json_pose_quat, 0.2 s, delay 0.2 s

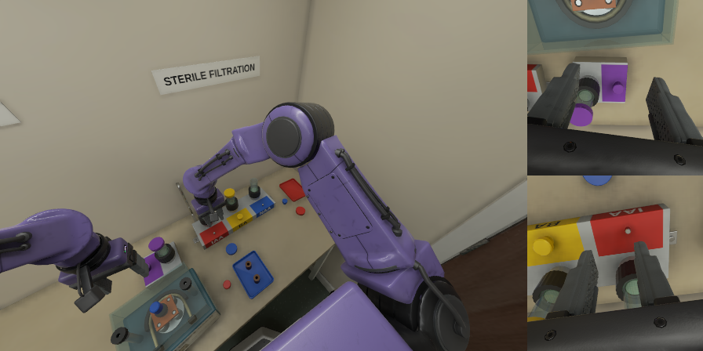R 525 -63 131, 0 0 -100, -13 99 0, 38. L 403 175 231, 0 0 -100, 5 100 0, 68. Base. Camera 122 -41 695, 63 -36 -69, -50 -87 0
{"right": {"position": [0.525, -0.063, 0.131], "rotation": [0.001, -0.066, 0.998, 0.001], "gripper": 0.038}, "left": {"position": [0.403, 0.175, 0.231], "rotation": [0.000, 0.025, 1.000, 0.002], "gripper": 0.068}, "base": [0.000, 0.000, 0.000]}

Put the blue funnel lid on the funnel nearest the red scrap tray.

{"right": {"position": [0.486, -0.073, 0.090], "rotation": [0.001, -0.057, 0.998, 0.001], "gripper": 0.064}}
